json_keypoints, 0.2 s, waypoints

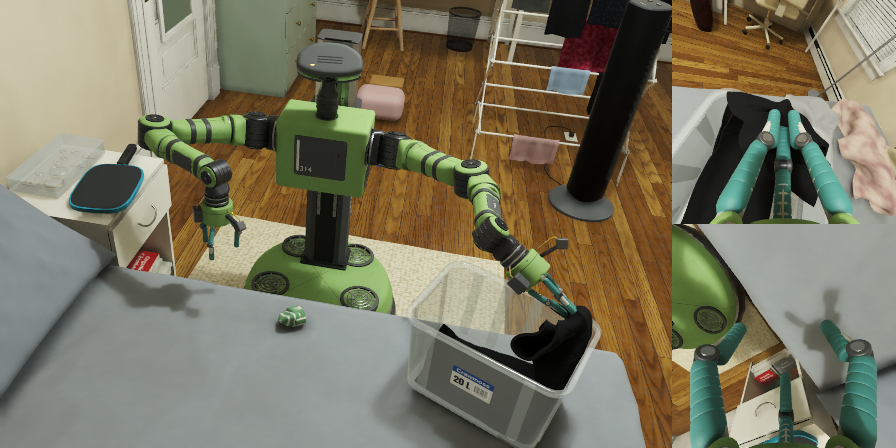R 422 -219 154, 9 0 -100, 100 2 9, 90. L 638 653 328, 38 81 -44, 65 10 75, 12. Camera 1692 281 1222, -80 -11 -58, -18 98 6
{"right": {"points": [411.1, -219.6, 273.2, 366.9, -220.4, 148.9, 476.4, -218.6, 158.5]}, "left": {"points": [592.3, 555.5, 381.1, 648.6, 654.3, 339.8, 627.8, 651.0, 315.8]}}

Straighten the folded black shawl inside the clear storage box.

{"right": {"points": [411.0, -219.7, 273.2, 366.7, -220.4, 148.9, 476.3, -218.6, 158.5]}, "left": {"points": [580.5, 537.6, 360.8, 632.9, 630.0, 303.2, 613.1, 625.4, 284.4]}}
